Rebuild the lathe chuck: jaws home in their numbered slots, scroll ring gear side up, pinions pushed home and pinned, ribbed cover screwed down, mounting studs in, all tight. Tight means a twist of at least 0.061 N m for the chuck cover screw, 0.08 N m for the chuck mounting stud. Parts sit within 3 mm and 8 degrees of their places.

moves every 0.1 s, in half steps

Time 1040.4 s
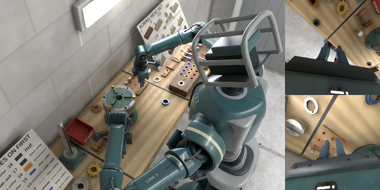C549 R495796523500600501533501406021e566722539 L479759396500600500499500600030e482699321

R499534502
R500520500
hold
hold
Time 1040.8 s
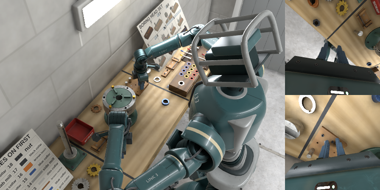C549 R495801523500600501533501406021e566724538 L479759396500600500499500600030e482699321

R500500500500500500479
hold
hold
hold
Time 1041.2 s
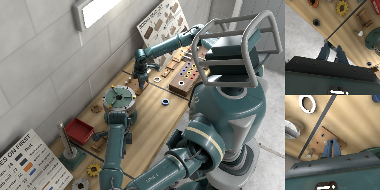C549 R495801523500600501533501406007e566724538 L479759396500600500499500600030e482699321

hold
hold
R500484500
R501464498500498500500
R496446492500486500500
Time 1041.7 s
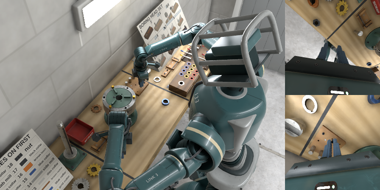C549 R495796523500600501535501406007e566722539 L479759396500600500499500600030e482699321

R493434483500470500500
R486424466498446499500
R480420453497424497500
R477414444497410497500
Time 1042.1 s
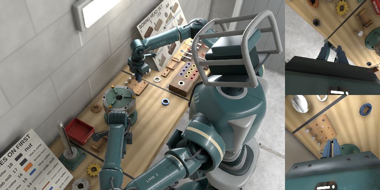C549 R492778514501600500573499432007e563716538 L479759396500600500499500600030e482699321

R475412441496404499500
R476420439496402499500
R476432439496402501500
R473446441497402501500e460472470
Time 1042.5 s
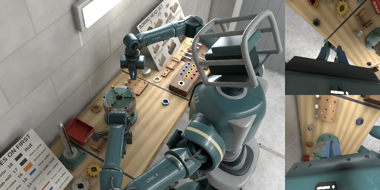C549 R486762501502600498600498500007e555708534 L479759396500600500499500600030e482699321

R475460441497402501500e460476468 Le500498500
R473472441499400502500
R473484441499402504500
R473498441501402504500
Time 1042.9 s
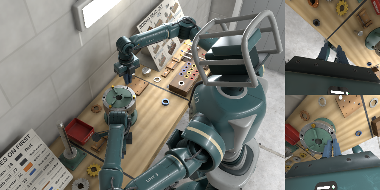C549 R480757488502600498573500568007e546705526 L479759396500600500499500600030e482699322

R473504441501402504500
R475510443501404504500
R474512445501410503500
R477514454503422503500
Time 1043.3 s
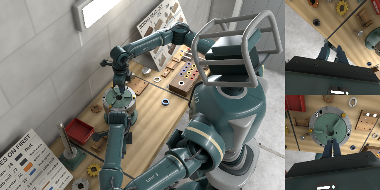C549 R474759476501600500512500599007e538706518 L479759396500600500499500600030e482699322

R483516463503438503500
R491520476502460501500
R496522488500480500500
R497514495500492500500
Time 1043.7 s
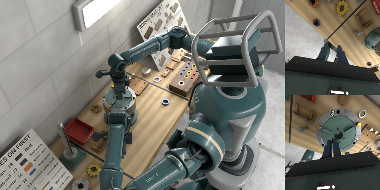C549 R472763471500600501485499599007e535708513 L479759396500600500499500600030e482699322

hold
R500500500
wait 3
R499500502
hold
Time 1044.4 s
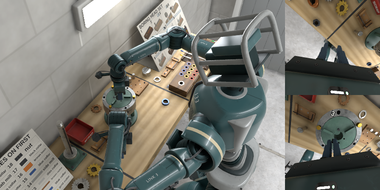C549 R472763471500600502485498599007e534708513 L479759396500600500499500600030e482699321

hold
hold
R504506501
R508512503
R506514502
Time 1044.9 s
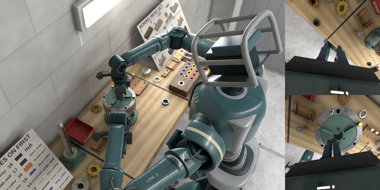C549 R473764472500600502485498599007e535709514 L479759396500600500499500600030e482699321

R502512501
R500512500
R500510500
R500506500
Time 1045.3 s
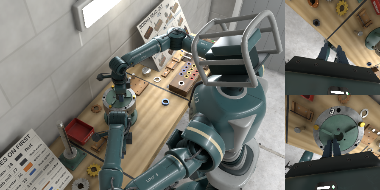C549 R473767472500600502485498599007e535710514 L479759396500600500499500600030e482699321

hold
hold
R498504499
R498506499500506500500
R500506500499546502500
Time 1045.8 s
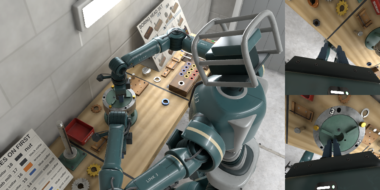C549 R473768472500600501486499599007e535711514 L479759396500600500499500600030e482699321

R500502500499590502500
R500502500500608500500
R500502500500612500500
R500502500499612502500
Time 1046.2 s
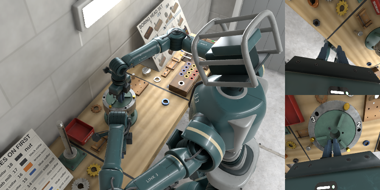C549 R473768472500600502557499582007e535711514 L479759396500600500499500600030e482699321

R499502502497614501500
R499502502497612501500
R499502502500610500500
R499502502500610500500
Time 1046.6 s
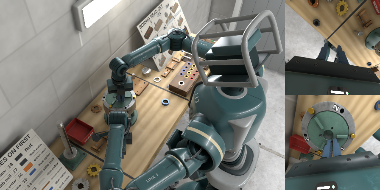C549 R473768471500600501598500520007e535711514 L479759396500600500499500600030e482699321

R499502502500612500500
R499502502500614500500
R502502501500614500500
R502502501499612502500
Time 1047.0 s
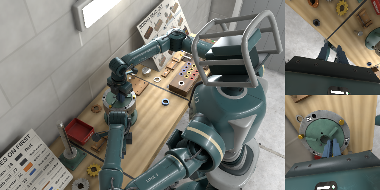C549 R473768472500600501573501432007e535712514 L479759396500600500499500600030e482699321

R502502501499612502500
R502502501500612500500e500496500
R502502501498610499500
R502502501498612499500
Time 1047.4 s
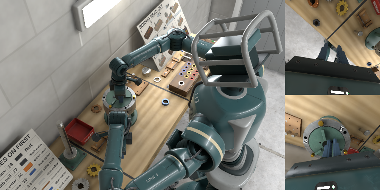C549 R473768472499600501507501400007e535712514 L479759396500600500499500600030e482699321

R502502501500612500500
R502502501500612500500
R502502501498612499500
R502502501498612499500
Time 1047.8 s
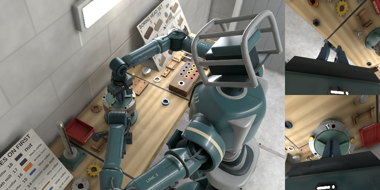C549 R473768472499600501430500429007e535712514 L479759396500600500499500600030e482699321

R500500500500612500500
R500498500500612500500
R500498500498612499500
R500496500498612499500
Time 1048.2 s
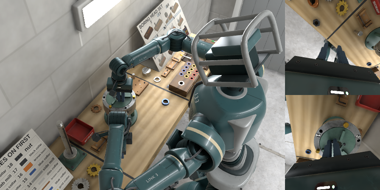C549 R473768472500600501401500516007e535712514 L479759396500600500499500600030e482699321

R500494500500604500500
R500494500500564500500
R500494500500522500500
hold
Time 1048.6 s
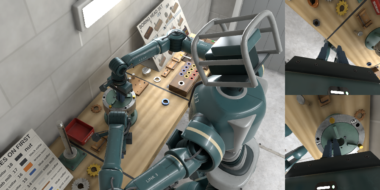C549 R473768472500600501421499562007e535713514 L479759396500600500499500600030e482699321

hold
R500494500499500502510
R500494500499500502506
hold
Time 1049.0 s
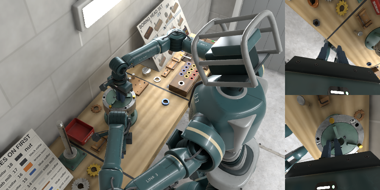C549 R473768472499600501421499562012e535712514 L479759396500600500499500600030e482699321

hold
R500504500501492498500
R500502500501450498500
R500502500500406500500
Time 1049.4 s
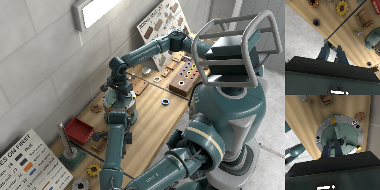C549 R473767472500600501412500548013e535712514 L479759396500600500499500600030e482699321

R500502500502388501500
R502502501502382501500
R501500498500380500500
R500500500501382498500
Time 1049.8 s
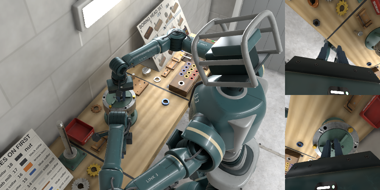C549 R473768472500600501403500474013e535712514 L479759396500600500499500600030e482699321

R500500500501384498500
R500500500500382500500
R500500500500382500500
R500502500502382501500
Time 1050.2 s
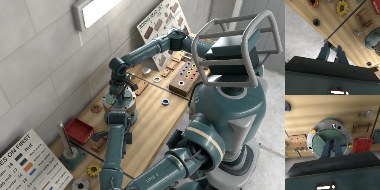C549 R473768472500600501470501405013e535712514 L479759396500600500499500600030e482699321

R500502500502382501500
R500500500500382500500
R500500500501384498500
R500502500501382498500
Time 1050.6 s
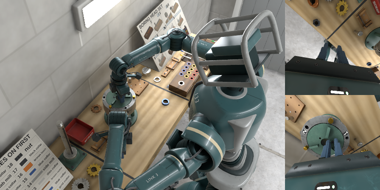C549 R473768472500600501556501417013e535711514 L479759396500600500499500600030e482699321

R500502500500382500500
R500500500500384500500
R500500500500382500500
R500500500500382500500
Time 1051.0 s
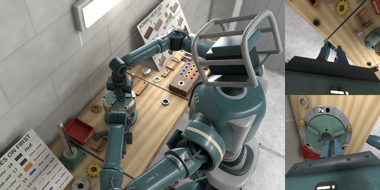C549 R473768472500600501600500492013e535711514 L479759396500600500499500600030e482699321

R500502500503382499500
R500500500503382499500
R500500500500382500500
R500500500500382500500
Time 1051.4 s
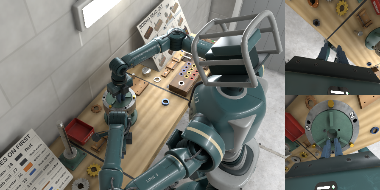C549 R473768472500600501569499573013e535711514 L479759396500600500499500600030e482699321

R500500500501382498500
R500500500501382498500
R500502500500382500500
R500502500500390500487
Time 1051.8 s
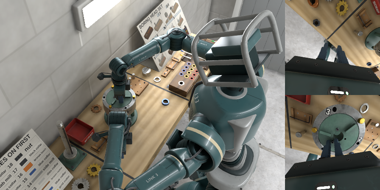C549 R473768472500600501486499599013e535711514 L479759396500600500499500600030e482699321

R500500500502432501500
R500500500502476501500
R500500500500496500500
R500500500500508500500
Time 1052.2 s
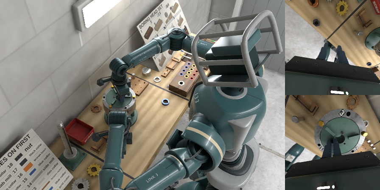C549 R473769472500600501457499590007e535711514 L479759396500600500499500600030e482699321

R500500500500550500500
R500500500500594500500
R500500500500616500500
R500500500497618501500
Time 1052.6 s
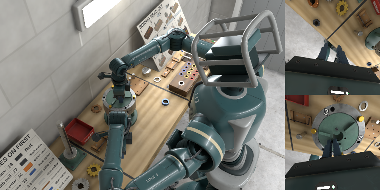C549 R473769472500600502515498599007e535711514 L479759396500600500499500600030e482699321

R500500500499618502500
R500500500499618502500
R499500502500620500500
R499500502498620499500
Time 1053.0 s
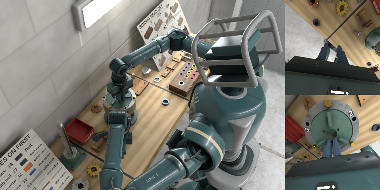C549 R473769471500600502587499550007e535712514 L479759396500600500499500600030e482699321

R499500502499616502500
R499500502499618502500
R499500502499620502500
R499498502500620500500
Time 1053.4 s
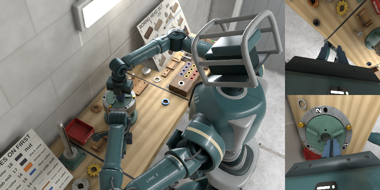C549 R473769471500600501593501463007e535712514 L479759396500600500499500600030e482699321

R501498503500618500500
R502498501500618500500
R502498501500618500500
R502498501500618500500
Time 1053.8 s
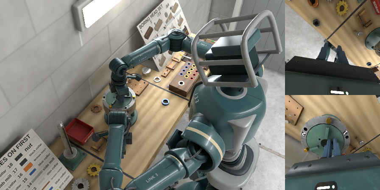C549 R473769472500600501540501408007e535712514 L479759396500600500499500600030e482699321

R502498501500616500500
R502498501500618500500e500496500
R502498501500618500500
R502498501500618500500
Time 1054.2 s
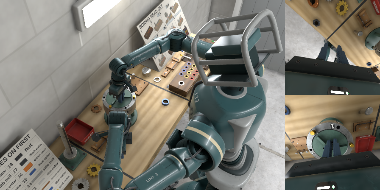C549 R473769472500600501444501417007e535712514 L478759396500600500499500600030e482698322

R500498500500616500500
R500498500499616502500
R500498500499618502500
R500498500500618500500
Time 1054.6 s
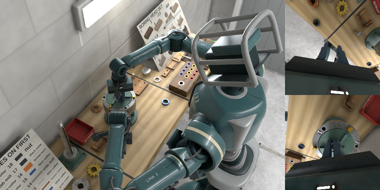C549 R473769472499600501402500481007e535713514 L479759396500600500499500600030e482698322

R500498500498618499500
R500498500499610502500
R500498500499570502500
R500498500500524500500
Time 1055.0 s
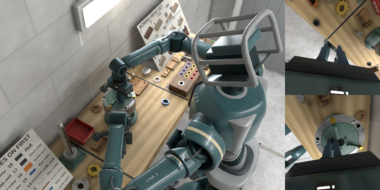C549 R473769472500600502419499559007e535714514 L479759396500600500499500600030e482698322

hold
R500498500500500500500
R500498500500500500510
R500498500500500500505
